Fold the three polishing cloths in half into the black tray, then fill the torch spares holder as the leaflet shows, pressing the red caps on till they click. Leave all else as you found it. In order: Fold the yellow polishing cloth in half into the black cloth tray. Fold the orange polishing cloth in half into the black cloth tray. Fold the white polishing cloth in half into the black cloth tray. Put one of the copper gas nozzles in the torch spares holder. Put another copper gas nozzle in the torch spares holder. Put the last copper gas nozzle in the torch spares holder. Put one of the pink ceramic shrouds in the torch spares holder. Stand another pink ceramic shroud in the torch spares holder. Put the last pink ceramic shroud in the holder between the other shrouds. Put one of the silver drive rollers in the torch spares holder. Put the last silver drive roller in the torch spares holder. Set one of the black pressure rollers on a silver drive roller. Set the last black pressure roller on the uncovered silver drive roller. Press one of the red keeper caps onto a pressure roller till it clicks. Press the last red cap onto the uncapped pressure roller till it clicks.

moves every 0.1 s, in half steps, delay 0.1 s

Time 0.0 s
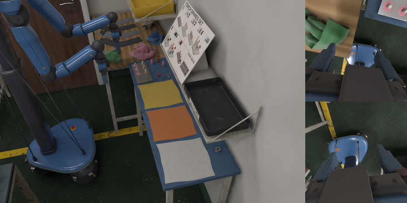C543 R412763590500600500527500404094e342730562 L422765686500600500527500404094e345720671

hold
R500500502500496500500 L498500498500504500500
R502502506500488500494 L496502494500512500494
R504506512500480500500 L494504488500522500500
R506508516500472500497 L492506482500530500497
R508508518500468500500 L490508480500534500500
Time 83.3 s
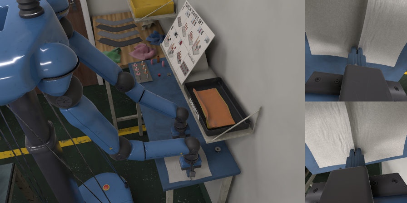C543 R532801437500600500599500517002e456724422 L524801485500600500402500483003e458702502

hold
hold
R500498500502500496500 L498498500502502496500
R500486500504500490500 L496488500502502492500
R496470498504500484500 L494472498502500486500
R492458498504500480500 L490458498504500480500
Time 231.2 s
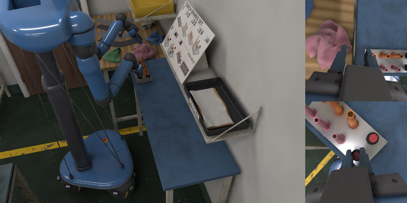C543 R465789631520588544591500459018e419755536 L467762697553585505510500401043e390753642

R502504502
R502506502
R502508502
hold
R502510502
R502512502
R502514502
R502516502
R502518504
R502520504
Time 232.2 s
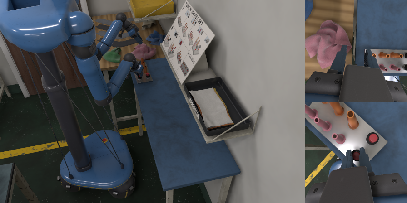C543 R465789631520587545591500459018e419755535 L467761696553585505510500401043e390753642

R502522504
hold
R502524502
R502524504
R502526504
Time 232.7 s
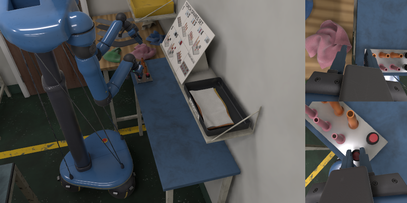C543 R465790631520587545591500459018e418755535 L467761696553585505510500401043e390753642

hold
R502526502
R502528502
R502530504
hold
hold
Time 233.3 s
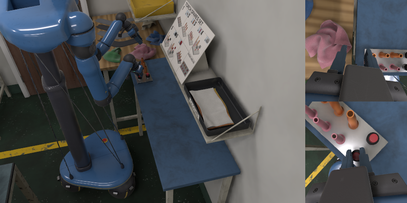C543 R465790632521587545591500459018e418755535 L467761696553585505510500401043e390753642

R502524502
R502520502
R502514500
R500510500
R500504500
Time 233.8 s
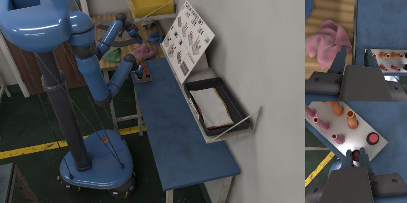C543 R465790632520587545591500459018e418755535 L467762697553585505510500401043e390753642

R500500500
R500498500
R500496500
hold
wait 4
R500500500
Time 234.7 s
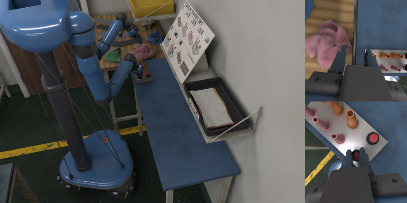C543 R465790632520588544591500459018e419755536 L467762697553585505510500401043e390753642

hold
hold
hold
R500500500500500500500
hold
hold
hold
R500500500500500500518
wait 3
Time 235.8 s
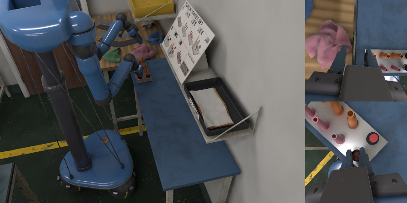C543 R465790632521588544591499459018e418755535 L467762697553585505510500401043e390753642

hold
hold
R500496498
R498478496
R498460490500500502504
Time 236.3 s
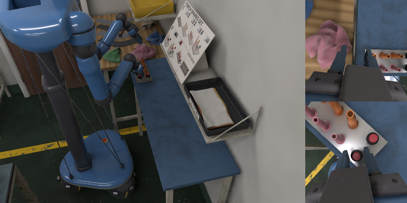C543 R465789631520588544591500459036e419755536 L467762697553585505510500401043e390753642

R504446476
R514442462500500500508
R519450450
R521464442500500500503
R525474434
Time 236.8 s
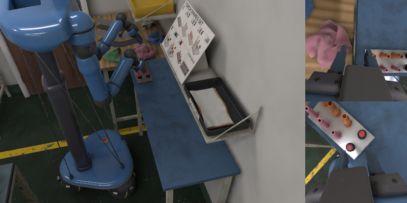C543 R468775622520588544591500459047e418755533 L467762697553585505510500401043e390753642

R529480430500500500504
R529482430
R529486428500500498503
R529488428
R527490434
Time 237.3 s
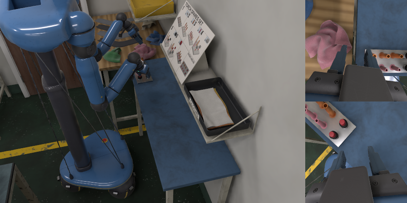C543 R476770602520587545591500459054e415756526 L467762697553585505510500401043e390753642

R521494450
R514498468
R506498484
R502498496498500500503
hold
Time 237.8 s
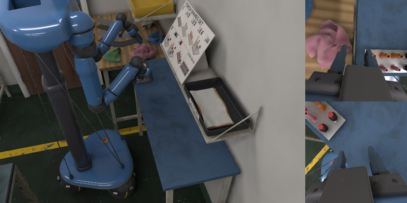C543 R480769592520587545591500459054e412756523 L467762697553585505510500401043e390753642

hold
hold
hold
hold
hold
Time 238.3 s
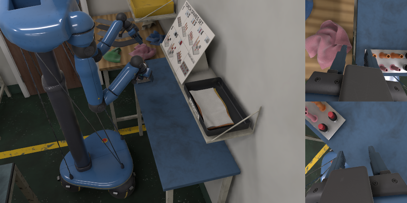C543 R480769592520587544591500459057e412756524 L467762697553585505510500401043e390753642

hold
hold
hold
hold
hold
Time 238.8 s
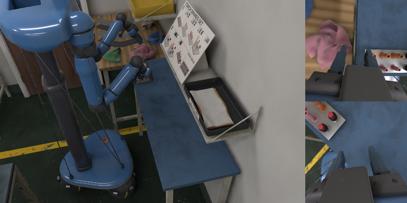C543 R480769592520587544591500459057e412756524 L467762697553585505510500401043e390753642

done
